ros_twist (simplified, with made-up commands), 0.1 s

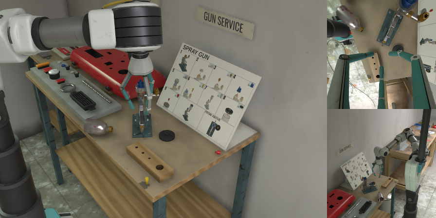R 454 -226 160, 0 0 -100, 75 -66 0, 52, tips 0 -33 199, 28 16 200, -28 17 199. Base. Camera -130 -1076 814, 53 65 -54, 78 -63 0

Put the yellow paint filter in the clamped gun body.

twist: {linear: {x: -0.134, y: -0.205, z: -0.099}, angular: {x: -0.06, y: -0.04, z: 1.22}}
gripper: {position: 0.052}
thumb: {thumb_x: 0.000, thumb_y: 0.000, thumb_z: 0.000}
index: {index_x: 0.000, index_y: 0.000, index_z: 0.000}
middle: {middle_x: 0.000, middle_y: 0.000, middle_z: 0.000}
cmd_vel: {linear: {x: 0.000, y: 0.000}, angular: {z: 0.00}}
